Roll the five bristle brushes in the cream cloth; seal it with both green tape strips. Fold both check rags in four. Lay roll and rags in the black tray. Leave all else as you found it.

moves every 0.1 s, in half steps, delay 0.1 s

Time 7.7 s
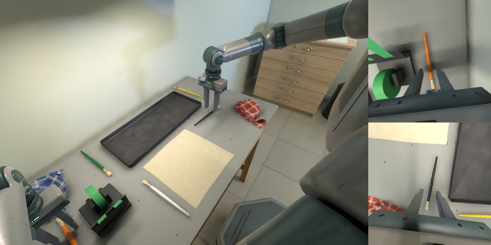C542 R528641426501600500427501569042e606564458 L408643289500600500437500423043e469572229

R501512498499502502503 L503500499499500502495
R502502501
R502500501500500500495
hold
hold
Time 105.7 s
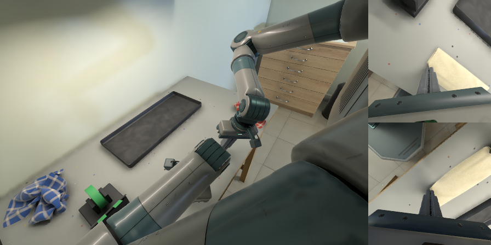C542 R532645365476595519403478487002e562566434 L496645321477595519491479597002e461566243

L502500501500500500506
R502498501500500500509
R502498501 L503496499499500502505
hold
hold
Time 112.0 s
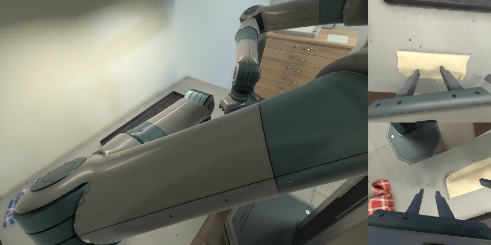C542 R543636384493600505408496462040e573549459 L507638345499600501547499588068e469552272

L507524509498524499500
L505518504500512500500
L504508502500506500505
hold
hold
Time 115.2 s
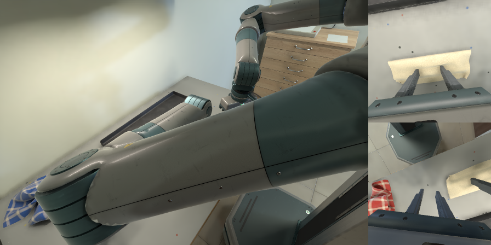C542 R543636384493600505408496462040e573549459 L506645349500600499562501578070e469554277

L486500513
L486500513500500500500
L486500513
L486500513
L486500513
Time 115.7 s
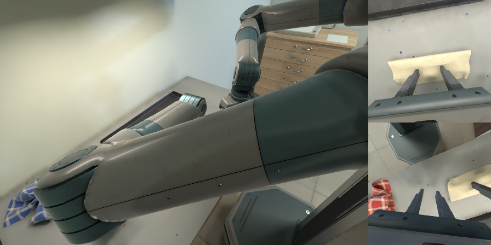C542 R543636384493600505408496462040e573549459 L502645351500600500562500578070e468554277

L487500514
L485500515
L485500515
L485500515
L486500513
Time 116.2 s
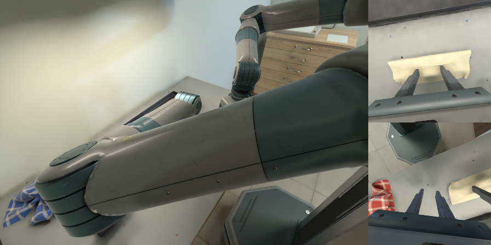C542 R543636384493600505408496462040e573549459 L499645354500600500562500578070e468553279

L486500513
L486500513
L486500513
L487500514
L487500514
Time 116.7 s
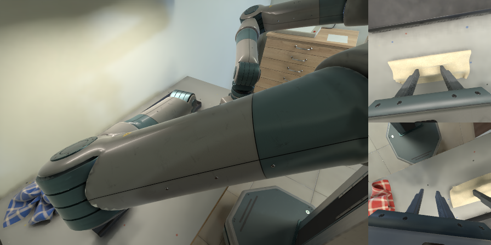C542 R543636384493600505408496462040e573549459 L496645357500600500562500578070e468552281

L487500514
L486500513
L486500513
L486500513
L488500512
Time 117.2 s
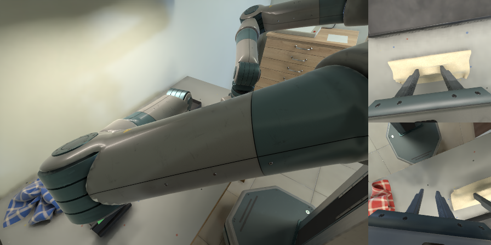C542 R543636384493600505408496462040e573549459 L492645359500600500562500578070e468552282

L492500509
L495500507
hold
hold
hold
L499492502502492501505
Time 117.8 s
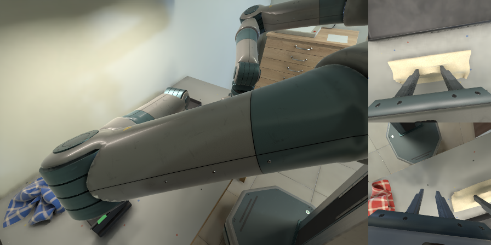C542 R543636384493600505408496462040e573549459 L491645360500600500562500578070e467552283

L499482502502484501504
L498476499502472501500
L497472497500464500500
L497476497500458500500
L496478498500458500504
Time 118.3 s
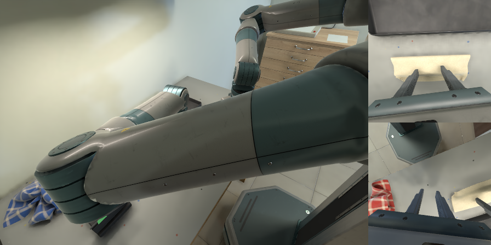C542 R543636384493600505408496462040e573549459 L490642360500600501551500586074e467551282

L497484497500456500500
L494486498500456500500
L495490496500456500500
L495492496500456500500
L495494496500456500500
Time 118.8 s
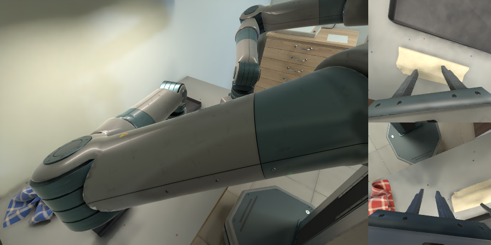C542 R543636384493600505408496462040e573549459 L489638360500600501520499598078e467551280

L494494498500456500503
L494496498500458500500
L494496498500458500500
L497496497500458500500
L497498497500456500500
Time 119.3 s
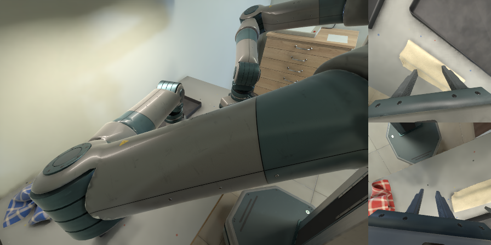C542 R543636384493600505408496462040e573549459 L487638359500600501487499599081e468553278

L497498497500456500500
L494500498500456500503
L494500498500458500500e501502498
L494500498499458502500
L495502496499456502500
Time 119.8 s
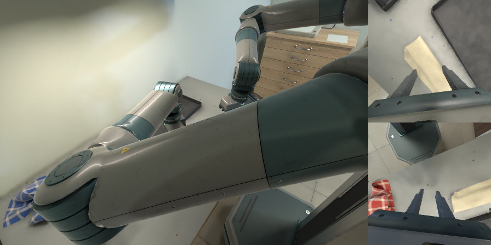C542 R543636384493600505408496462040e573549459 L486638358500600501456500590084e469554276

L497504497500456500500
L497510497500456500500
L495514496500458500505
L497520497500466500500
L496522498500476500497
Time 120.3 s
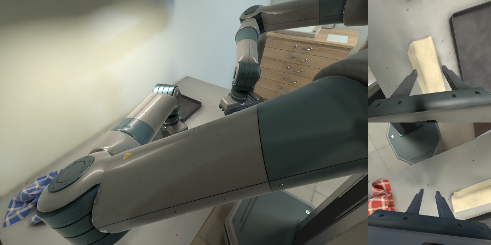C542 R543636384493600505408496462040e573549459 L484640357500600500429500570089e470556275

L500516500
hold
hold
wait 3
L502504501
L502510501500500500503
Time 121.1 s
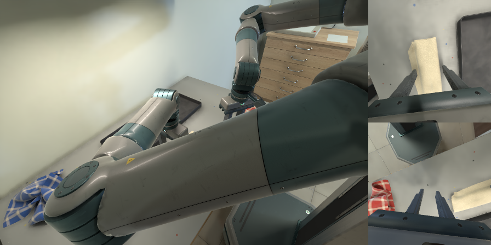C542 R543636384493600505408496462040e573549459 L484643357500600500422500562086e470558275

L502518501
L502522501500500500496
L502520501
L502516501
hold
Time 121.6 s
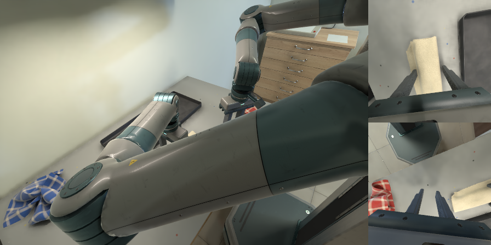C542 R543636384493600505408496462040e573549459 L483647357500600500422500562085e471560275

hold
hold
L502498501499500502496
hold
hold
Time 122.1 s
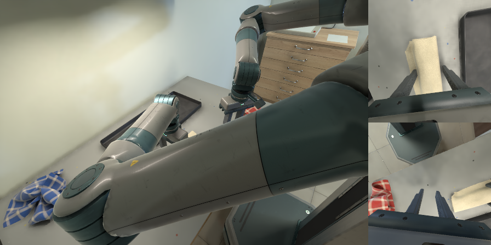C542 R543636384493600505408496462040e573549459 L483648357500600500422500562081e471561276

hold
L503498499500500500496
hold
L502498501500500500496
L502498501
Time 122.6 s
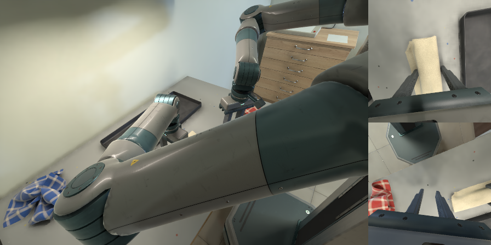C542 R543636384493600505408496462040e573549459 L483648357500600500422500563077e471561276

L502498501502500501496
hold
L503498499500498500497
hold
L502498501500500500496
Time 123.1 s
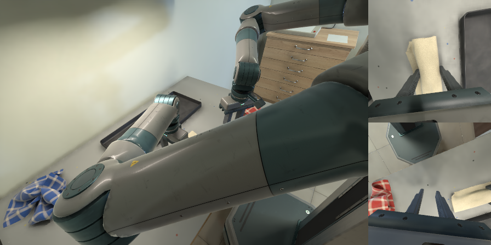C542 R543636384493600505408496462040e573549459 L483648357500600501422499562066e471561275

hold
hold
hold
L503498499500500500496
hold
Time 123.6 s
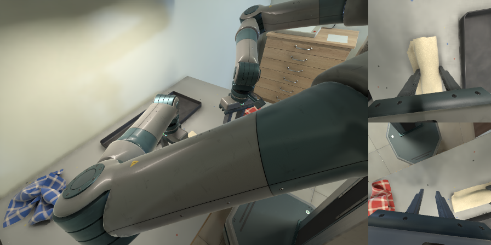C542 R543636384493600505408496462040e573549459 L483648358500600501422500562062e471561275

hold
hold
hold
hold
hold
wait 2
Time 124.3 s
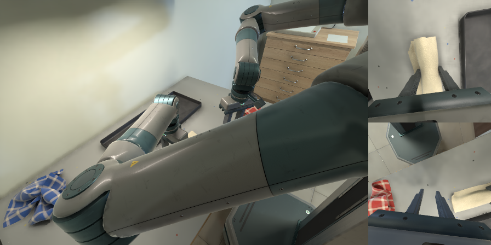C542 R543636384493600505408496462040e573549459 L483648357500600501422500562058e471561275

hold
hold
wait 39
L502498501499500502496
hold
hold
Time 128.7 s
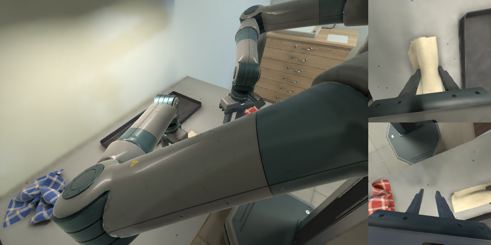C542 R543636384493600505408496462040e573549459 L483648357500600500422500562057e471561275

L502498501500500500497
hold
hold
hold
L503498499500500500496
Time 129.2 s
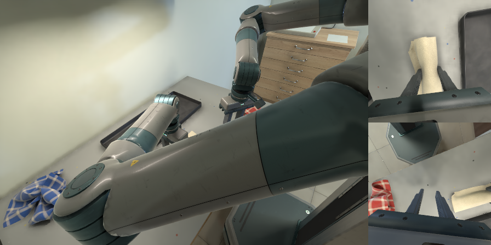C542 R543636384493600505408496462040e573549459 L483648358500600500422500562052e471561276

hold
hold
hold
L504498502500500500496
hold
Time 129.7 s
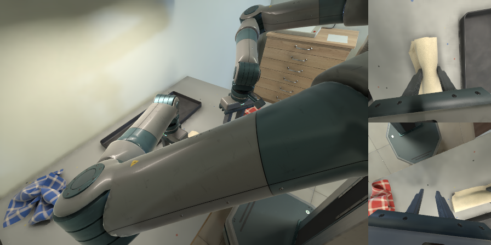C542 R543636384493600505408496462040e573549459 L483648357500600500422500562048e471561275

hold
hold
L502498501500500500496
hold
hold
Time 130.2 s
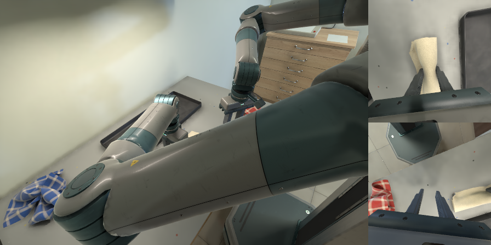C542 R543636384493600505408496462040e573549459 L483648358500600500422500562040e471561276

hold
L503498499499500502496
hold
hold
hold
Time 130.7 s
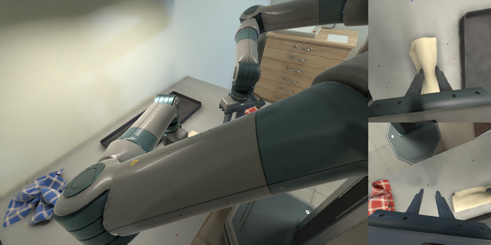C542 R543636384493600505408496462040e573549459 L483648358500600500422500562037e471561276

hold
hold
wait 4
L502498501500500500497
hold
hold
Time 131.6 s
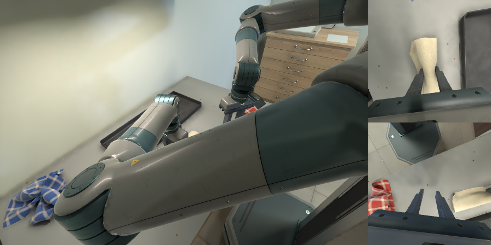C542 R543636384493600505408496462040e573549459 L483648357500600500422500562037e471561276

hold
hold
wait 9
R499494497501504503505 L503492499
R494490493502508505506 L503486499499500497500
R488482486503514512500 L503474499494500493500
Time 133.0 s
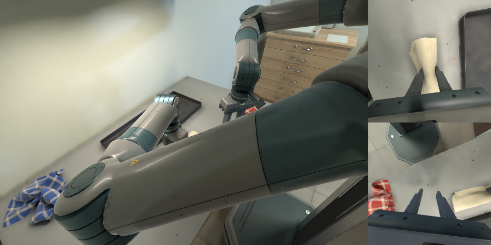C542 R543635384493600505407495463046e573549459 L483648358500600500422500562037e471561276

R483476479505518518504 L503464497492500488500
R480472476507524520500 L505460498489500484500
R476472474506526522505 L508462497486500483497
R474474476505526524500 L508466497484500482500
R474476476505526524503 L508470497484500482500
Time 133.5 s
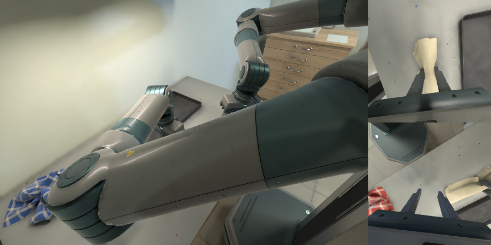C542 R539630379481598511404484478055e569550454 L484641357510599493422512562031e470558278

R474476476504526526500 L508474497486500481497
R474476476502526525504 L508478497486500481500
R474478476502524525500 L507480494484500482497
R474480476502524525503e468502458 L509482495484500482500
R504498502500500500500e503500503 L502498501500500500497
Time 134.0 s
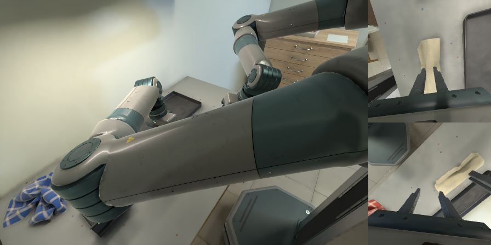C542 R532626374467592518406467496065e564554446 L485636356524595482425530560025e469556284

hold
L500506500507500509497
R508500501499496497500
L502498501502500501497
hold
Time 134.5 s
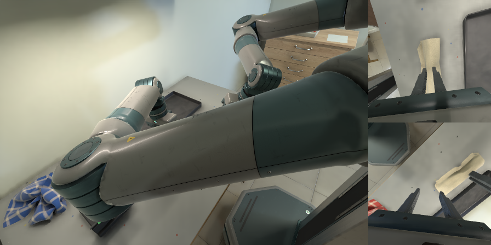C542 R533626375468593517405469494065e564555447 L485636356522596483425528560016e469556284

L503498499500500500497
R502498501
L504498500500500500497
hold
L502498501500500500497
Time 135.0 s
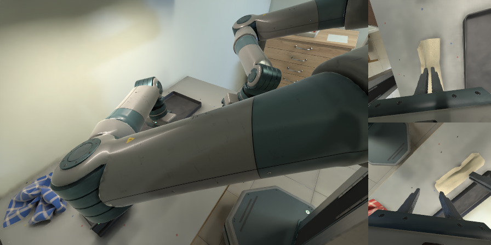C542 R533626375468593517405469494065e564554447 L485636356522596484425528560010e469556284

hold
L502498501499500502497
L504498502501500503530
L506498502506500507500
L506500502510500513540
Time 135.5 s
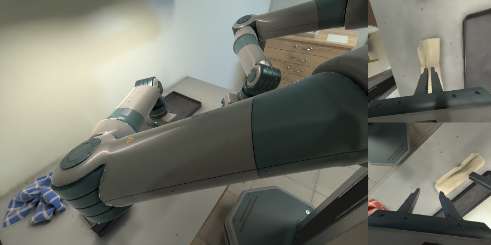C542 R533626375468593517405469494065e564554447 L485636356522596484425527560025e469556284

L507502505515500520529
L507508505518500523532
L508514508521500527500
L506522507518500523500
L505528504513500516500
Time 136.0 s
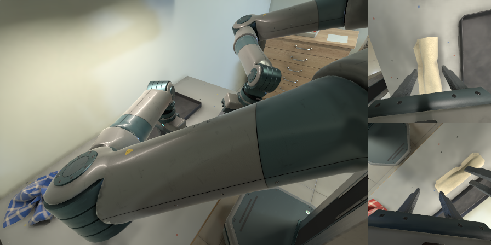C542 R533626375468593517405469494065e564554447 L486638357506600496422507562082e469557278

L504534502507500509500
L504536502
L504534502
L504528502502500501500
L502516501
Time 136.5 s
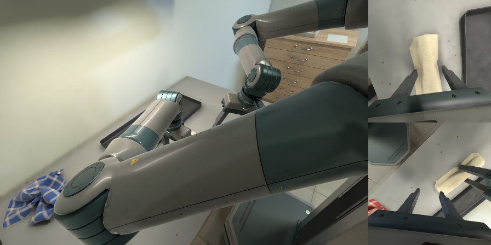C542 R533626375468593517405469494065e564554447 L486646358500600500422500562082e471561276

hold
hold
hold
L502498501500500500496
hold
hold
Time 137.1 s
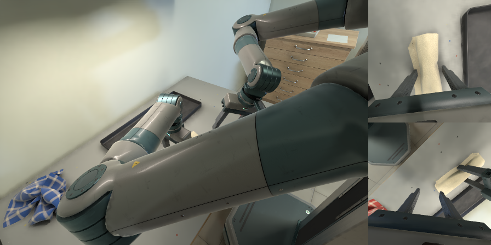C542 R533626375468593517405469494065e564554447 L486648358500600501422500562079e472562276

hold
L503498499500500500493
hold
L503498499500500500493
hold
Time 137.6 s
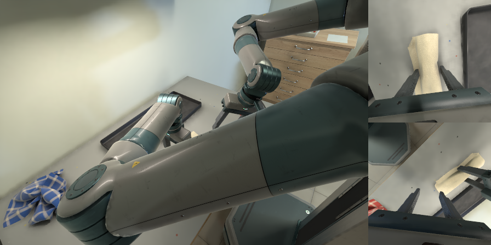C542 R533626375468593517405469494065e564554447 L486648358500600501422500562071e472562276

L502498501499500502494
hold
hold
L502498501500500500500
hold
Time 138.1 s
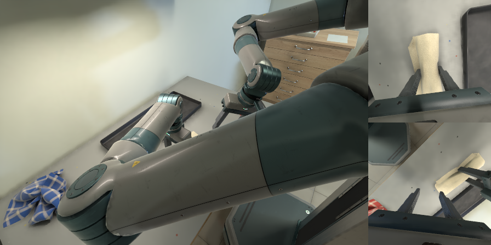C542 R533626375468593517405469494065e564554447 L486648358500600500422500562058e472562276

hold
hold
hold
hold
hold
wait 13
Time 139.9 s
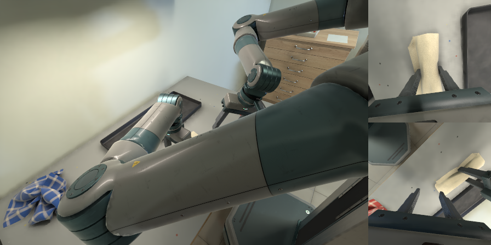C542 R533626375468593517405469494065e564554447 L486648358500600500422500562058e472562276

hold
hold
hold
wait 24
L503498499500500500490
L503498499500500500490
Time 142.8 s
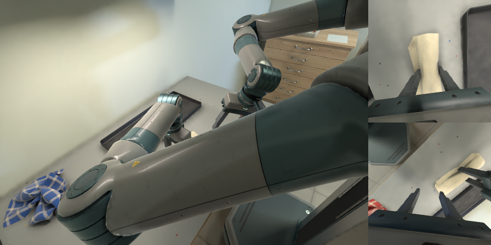C542 R533626375468593517405469494065e564554447 L486648358500600500422500562058e472562276

hold
L502498501500500500503
L502498501500500500494
L502498501500500500490
hold
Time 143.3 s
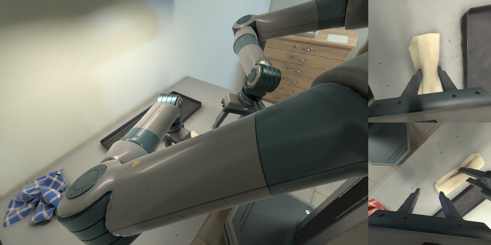C542 R533626375468593517405469494065e564554447 L486648358500600500422500562046e472562276

hold
L504498502499500502494
hold
L504498500500500500490
L503498499500500500490
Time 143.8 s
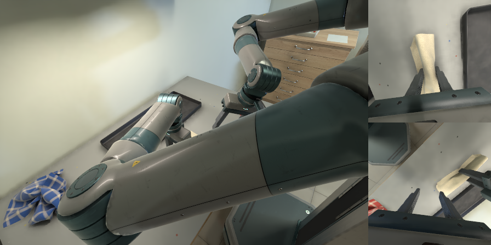C542 R533626375468593517405469494065e564554447 L486648358500600500422500562038e472562276

hold
hold
hold
hold
hold
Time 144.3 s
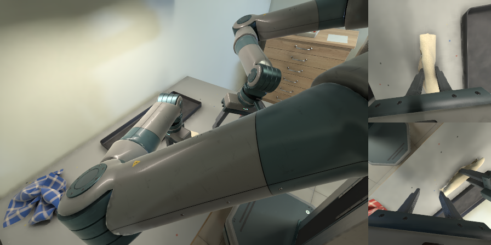C542 R533626375468593517405469494065e564554447 L486648358500600500422500562036e472562276

L500500500500500500490
hold
hold
hold
hold
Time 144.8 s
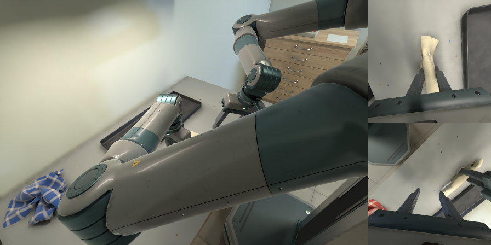C542 R533626375468593517405469494065e564554447 L486648358501600500422501562036e472562276

hold
hold
hold
hold
hold
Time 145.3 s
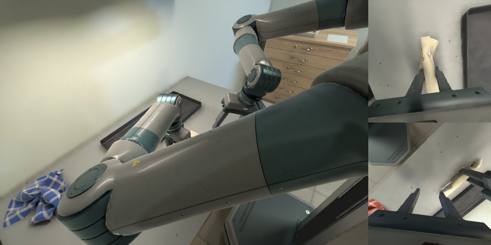C542 R533626375468593517405469494065e564554447 L486648358501600500422500562036e472562276

hold
hold
hold
hold
hold
